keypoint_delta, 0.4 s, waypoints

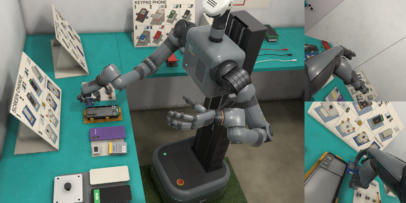R -243 1113 1179, -5 99 9, -100 -5 -5, 20, tips 17 21 108, 26 71 109, 6 44 65, -13 42 58. L 155 784 825, -86 -10 50, 50 1 87, 96, tips 17 13 122, 29 -106 124, 6 -107 125, -18 -107 121. Base. Camera 1164, 5 68 73, 100 -7 0

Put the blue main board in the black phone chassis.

R515511457482498509511499511t501503499i500497499m500500500r500499501 L500500500 B500500500
